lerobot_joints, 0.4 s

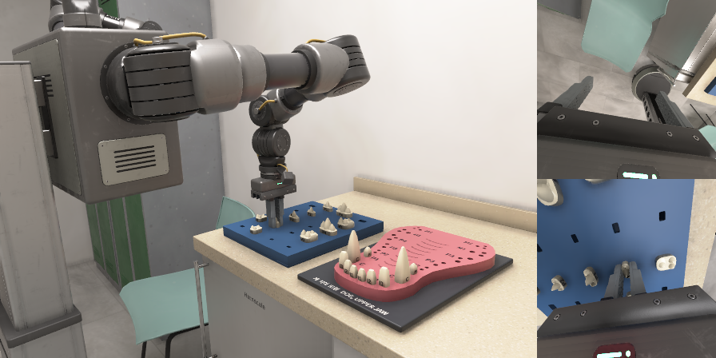R joints 94 7 -113 107 -68 -3 102, 442 -64 40, 0 0 -100, -100 6 0, 12. L joints -23 130 19 118 -63 27 140, 413 457 268, 0 0 -100, 0 -100 0, 110. Torso joints 811. Base. Camera -233 -853 400, 62 75 -23, 76 -65 -5
{"right_j1.pos": 93.9, "right_j2.pos": 7.1, "right_j3.pos": -112.9, "right_j4.pos": 106.7, "right_j5.pos": -67.7, "right_j6.pos": -2.7, "right_j7.pos": 102.0, "right_grip.pos": 11, "left_j1.pos": -22.7, "left_j2.pos": 130.2, "left_j3.pos": 19.0, "left_j4.pos": 118.2, "left_j5.pos": -63.2, "left_j6.pos": 27.5, "left_j7.pos": 139.6, "left_grip.pos": 100, "t1.pos": 811.2, "forward.pos": 0.0, "left.pos": 0.0, "turn_left.pos": 0.0}

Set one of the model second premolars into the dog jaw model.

{"right_j1.pos": 95.4, "right_j2.pos": 7.4, "right_j3.pos": -111.7, "right_j4.pos": 107.8, "right_j5.pos": -68.6, "right_j6.pos": -1.3, "right_j7.pos": 102.9, "right_grip.pos": 0, "left_j1.pos": -22.6, "left_j2.pos": 130.2, "left_j3.pos": 19.0, "left_j4.pos": 118.2, "left_j5.pos": -63.2, "left_j6.pos": 27.4, "left_j7.pos": 139.6, "left_grip.pos": 100, "t1.pos": 811.3, "forward.pos": 0.0, "left.pos": 0.0, "turn_left.pos": 0.0}
